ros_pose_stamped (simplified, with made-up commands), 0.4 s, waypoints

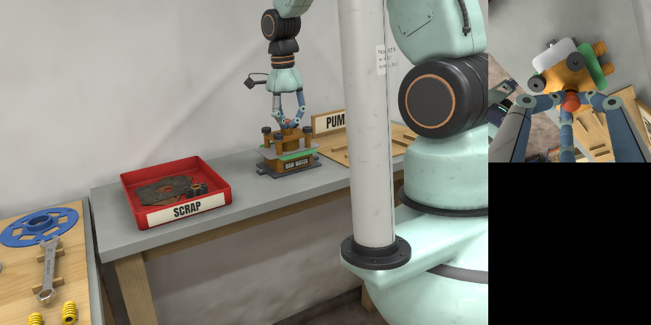R 419 44 119, 0 0 -100, 49 -87 0, 11, tips 0 -13 143, 10 11 144, -13 1 142. Base. Camera -411 515 408, 86 -35 -38, -41 -91 -9
pose: {position: {x: 0.4186, y: 0.0437, z: 0.1195}, orientation: {x: 0.967, y: 0.254, z: -0.003, w: 0.001}}
gripper: {position: 0.0112}
thumb: {thumb_x: 0.0000, thumb_y: -0.0126, thumb_z: 0.1433}
index: {index_x: 0.0105, index_y: 0.0111, index_z: 0.1435}
middle: {middle_x: -0.0129, middle_y: 0.0008, middle_z: 0.1424}
base: {forward: 0.0000, left: 0.0000, turn_left: 0.000}

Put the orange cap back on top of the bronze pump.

pose: {position: {x: 0.4186, y: 0.0437, z: 0.1115}, orientation: {x: 0.968, y: 0.249, z: -0.006, w: -0.001}}
gripper: {position: 0.0000}
thumb: {thumb_x: 0.0000, thumb_y: -0.0013, thumb_z: 0.1379}
index: {index_x: -0.0043, index_y: -0.0021, index_z: 0.1345}
middle: {middle_x: 0.0039, middle_y: -0.0020, middle_z: 0.1346}
base: {forward: 0.0000, left: -0.0001, turn_left: 0.000}
